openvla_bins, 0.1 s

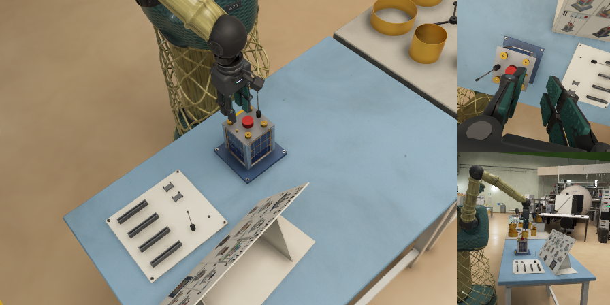R 16 -113 1166, 9 56 82, -77 57 -30, 34. Base. Camera 2056, -8 -57 -82

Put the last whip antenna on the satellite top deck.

118 148 128 128 128 128 78 128 128 128
